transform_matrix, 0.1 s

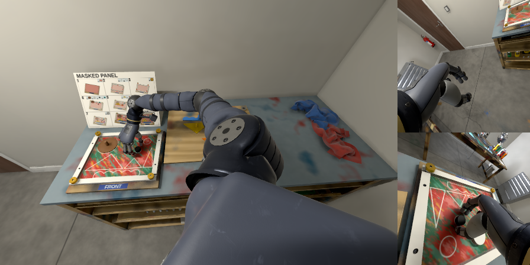R 526 -321 911, 0 0 -100, 5 100 0, 39, tips 15 20 125, 24 74 125, 6 74 125, -10 40 65, -22 40 58. L 376 481 1241, 0 0 -100, -94 34 0, 34, tips 15 -22 124, 24 -72 126, 6 -71 125, -10 -40 66, -22 -39 60. Base. Head -66 49. Camera 82 -71 1497, 27 -60 -75, -91 -41 0
right matrix: -0.999 0.049 0.003 0.526 0.049 0.999 -0.003 -0.321 -0.003 -0.003 -1.000 0.911; gripper: 0.039; thumb: 0.015 0.020 0.125; index: 0.024 0.074 0.125; middle: 0.006 0.074 0.125; ring: -0.010 0.040 0.065; little: -0.022 0.040 0.058
left matrix: -0.344 -0.939 -0.001 0.376 -0.939 0.344 -0.004 0.481 0.004 0.000 -1.000 1.241; gripper: 0.034; thumb: 0.015 -0.022 0.124; index: 0.024 -0.072 0.126; middle: 0.006 -0.071 0.125; ring: -0.010 -0.040 0.066; little: -0.022 -0.039 0.060
base: 0.000 0.000 0.000
head: -1.153 0.855

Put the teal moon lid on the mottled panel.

right matrix: -0.999 0.050 0.004 0.522 0.050 0.999 -0.004 -0.326 -0.004 -0.003 -1.000 0.946; gripper: 0.049; thumb: 0.015 0.014 0.125; index: 0.024 0.080 0.125; middle: 0.006 0.080 0.125; little: -0.021 0.040 0.059
left matrix: -0.344 -0.939 -0.001 0.376 -0.939 0.344 -0.004 0.482 0.004 0.000 -1.000 1.241; ring: -0.010 -0.040 0.065; little: -0.021 -0.039 0.060
